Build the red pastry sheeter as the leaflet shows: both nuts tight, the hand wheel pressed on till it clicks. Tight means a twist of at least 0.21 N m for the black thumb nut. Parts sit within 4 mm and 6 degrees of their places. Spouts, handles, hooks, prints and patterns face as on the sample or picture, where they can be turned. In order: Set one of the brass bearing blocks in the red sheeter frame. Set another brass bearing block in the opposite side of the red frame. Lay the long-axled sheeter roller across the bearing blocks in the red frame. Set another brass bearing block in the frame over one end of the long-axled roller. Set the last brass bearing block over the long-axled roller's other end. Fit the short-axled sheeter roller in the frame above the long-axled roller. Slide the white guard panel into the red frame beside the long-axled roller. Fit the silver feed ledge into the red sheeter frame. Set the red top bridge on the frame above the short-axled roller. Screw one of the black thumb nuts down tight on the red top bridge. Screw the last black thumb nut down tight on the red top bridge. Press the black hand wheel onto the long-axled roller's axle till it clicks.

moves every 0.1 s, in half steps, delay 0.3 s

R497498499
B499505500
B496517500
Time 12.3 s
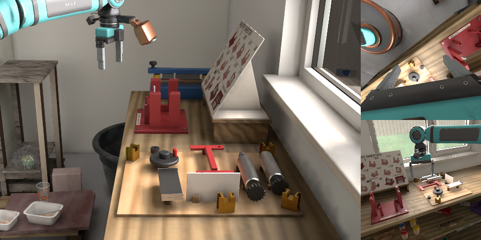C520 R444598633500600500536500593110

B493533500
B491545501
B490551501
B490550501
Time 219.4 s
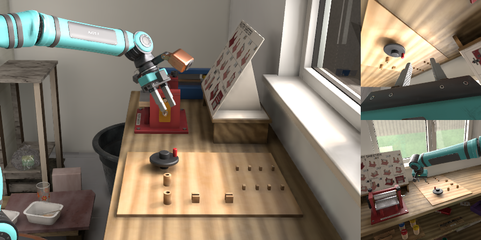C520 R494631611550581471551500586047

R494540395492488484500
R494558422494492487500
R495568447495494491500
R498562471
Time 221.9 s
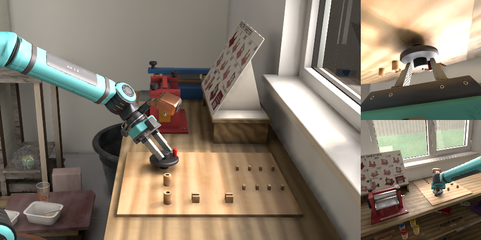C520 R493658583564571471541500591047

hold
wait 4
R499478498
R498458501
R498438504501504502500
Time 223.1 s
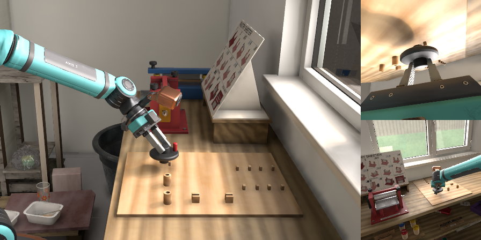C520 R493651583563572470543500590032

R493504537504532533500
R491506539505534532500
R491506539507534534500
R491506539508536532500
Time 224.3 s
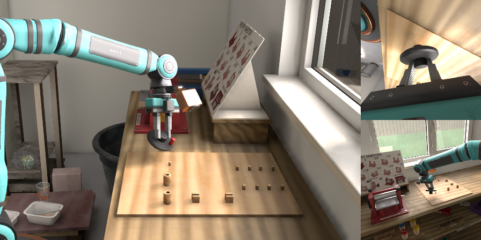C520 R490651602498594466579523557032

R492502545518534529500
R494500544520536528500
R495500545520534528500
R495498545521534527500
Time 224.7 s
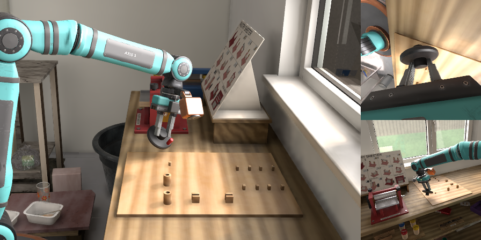C520 R489652609476595478585532543032

R495500545520534525500
R496500547522534524500
R496498547524534523500
R499498548526534524500
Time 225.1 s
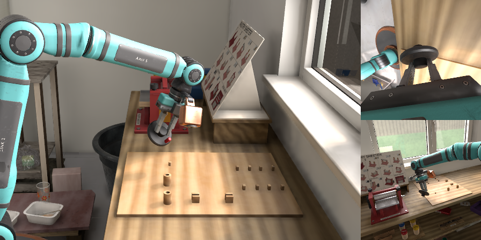C520 R488652617459591496586541530032

R498496546525536522500
R499498548525536522500
R499498548527534521500
R501498547529534520500
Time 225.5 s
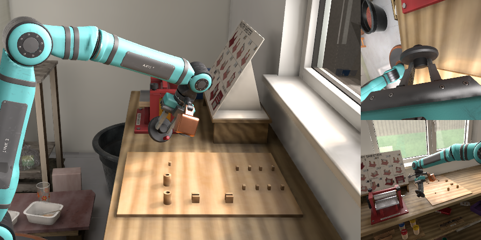C520 R488653625448584518585549519032

R502496548528534518500
R502496548528536518500
R502496546529534517500
R503496543528532515500
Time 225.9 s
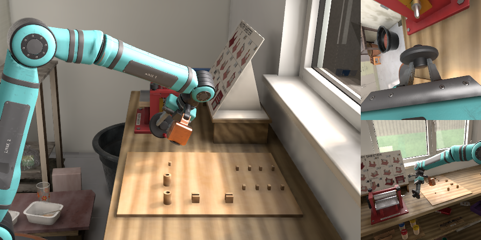C520 R489653634445573541582556510032

R502496538526530512500
R502494529520524509500
R500496519513516506500
R501496509508508502500
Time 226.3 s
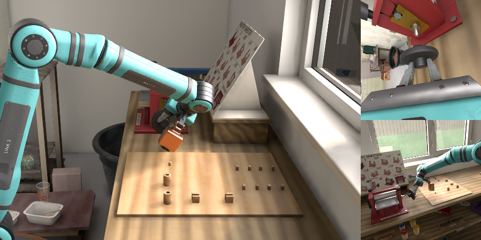C520 R490652642448559562578563505032

hold
hold
hold
R495496508498500501500
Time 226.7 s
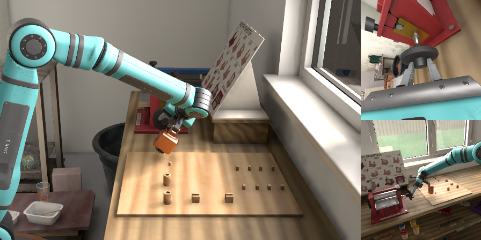C520 R490652644452554569577564503032

R496496517
R495496522498498501500
R496496524
R495496522
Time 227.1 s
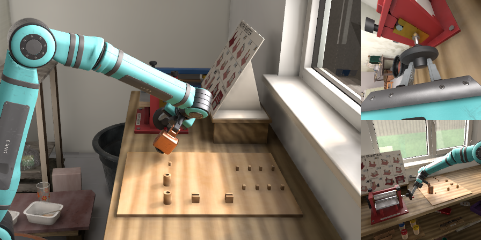C520 R490652646452555568576564503032

R495496522
R495498522
R495498522
R496498521
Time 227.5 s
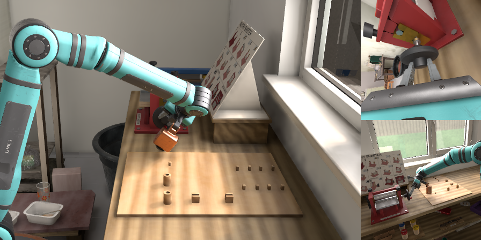C520 R490652649451555568576565503032

R495498519
hold
hold
hold
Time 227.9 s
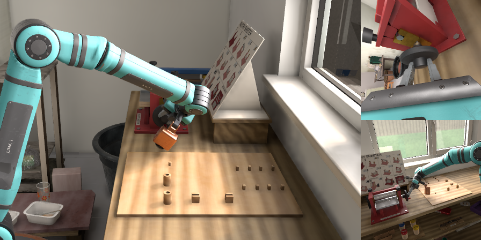C520 R490652653451555568576565503032

R497498499
R499496491
R500496488
R499496487
hold
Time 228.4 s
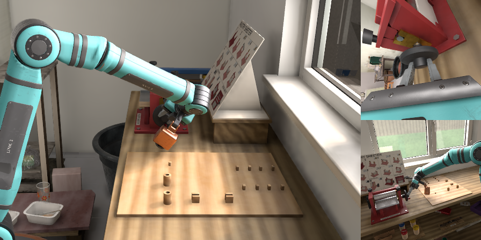C520 R490652653451555568576565503032

hold
hold
R497496499
R498496501
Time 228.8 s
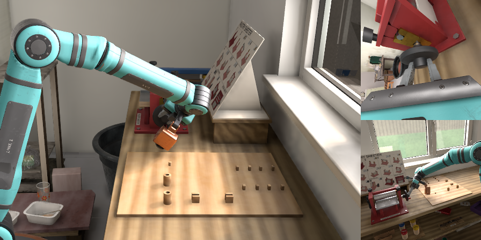C520 R490652652451555568576565503032

R498496501
R498496501
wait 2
R497496499500500500512
R497494499
hold
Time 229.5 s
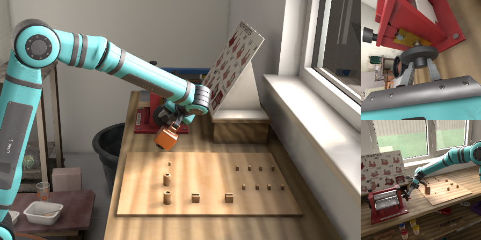C520 R490652652451555568576565503032

hold
hold
hold
hold
R499498484
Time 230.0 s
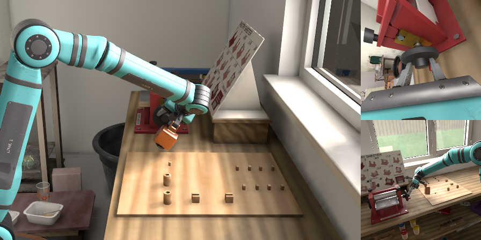C520 R490652652451555568576565503044

R501496467
R501492448
R501484436
R501462433
R501440436
R499420442
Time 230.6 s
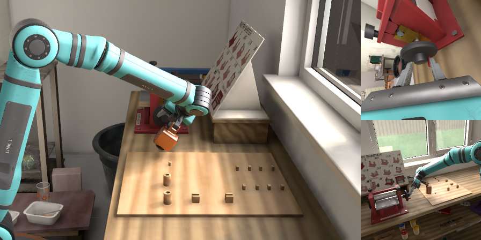C520 R490651645451554568576565503044

R499410449
R499414456
R499428463
R499448475
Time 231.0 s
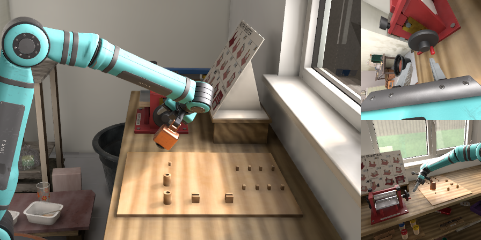C520 R490642636451555568576565503044

R499468484
R498482492500500500500
hold
hold
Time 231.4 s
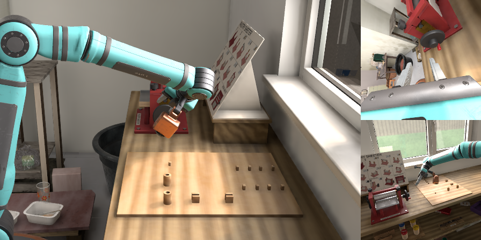C520 R490631630451555568576564503044

hold
hold
hold
hold
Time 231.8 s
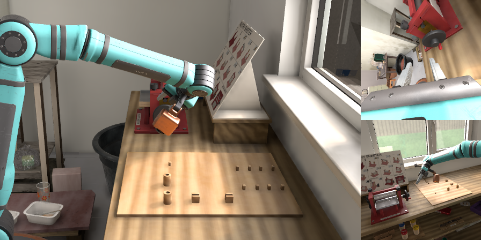C520 R490629630451555568576565503044

hold
hold
R499498498
hold
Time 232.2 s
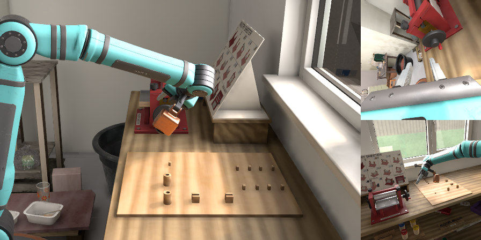C520 R490629630451555568576565503044

hold
hold
hold
hold
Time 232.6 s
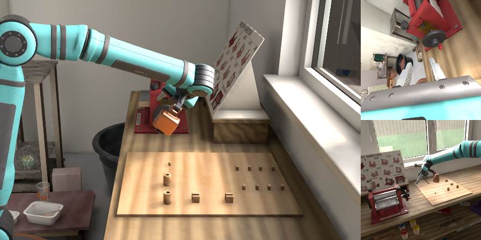C520 R490629630451555568576565503044

done
